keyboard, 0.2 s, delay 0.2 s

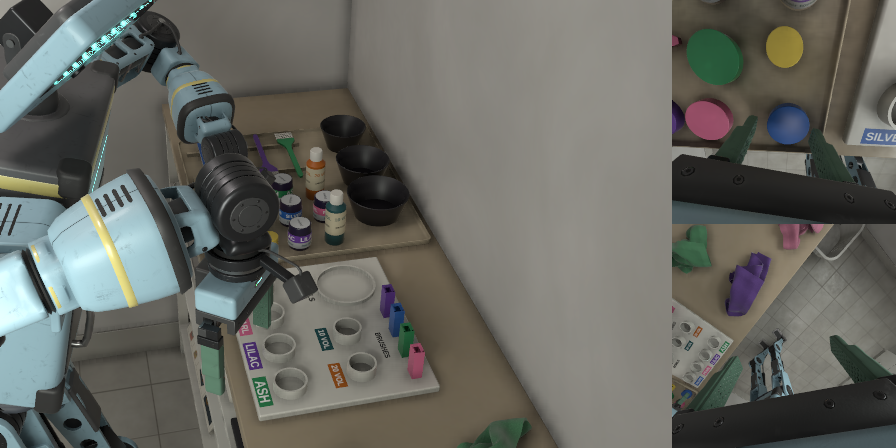R -77 753 806, 0 100 0, -37 0 -93, 110. L -170 1155 1561, 0 100 1, 9 1 -100, 65. Base. Camera 1194, 3 58 81, 100 -4 0

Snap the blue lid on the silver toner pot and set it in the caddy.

L> f6
